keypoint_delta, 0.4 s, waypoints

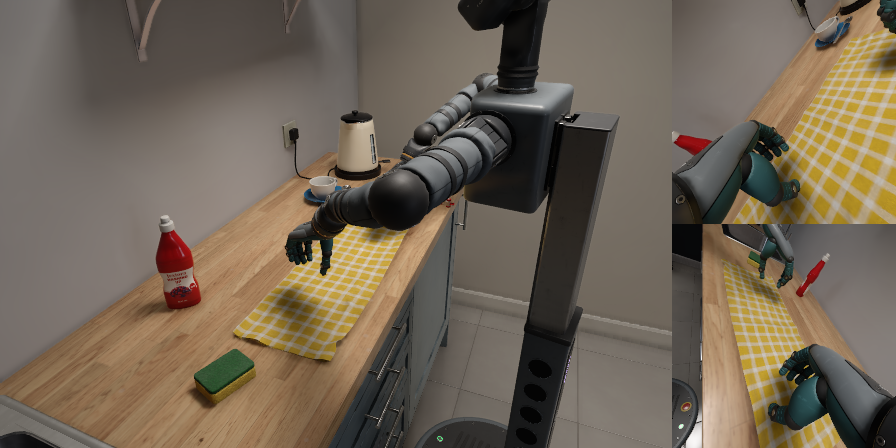R 138 554 1148, 2 100 -7, -92 -1 -39, 44, tips 15 18 124, 21 77 126, 4 76 125, -13 77 121, -27 79 109. L -71 549 890, -7 100 6, 61 9 -79, 44, tips 15 -17 124, 21 -77 126, 4 -76 125, -13 -76 121, -27 -78 110. Camera 639, -2 45 89, 100 4 0

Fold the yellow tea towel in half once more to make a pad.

R459500400489500532506500489t500500500i500500500m500500500r500500500l500500500 L475500599482499476536505510t500500500i500499500m500500500r500500500l500501500
